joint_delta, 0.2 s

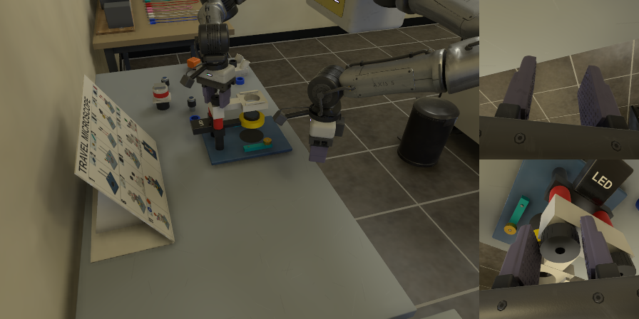R joints 68 -6 -82 76 66 -94 37, 471 152 190, 0 0 -100, 67 -74 0, 41. L joints 77 91 -110 134 66 -67 21, 280 410 159, 0 0 -100, -45 -89 0, 44. Torso joints 389. Base. Camera 645 1016 694, -21 -74 -64, -96 27 -1

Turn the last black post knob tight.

R524503468501531526241500 L499500499500499501500500 T501
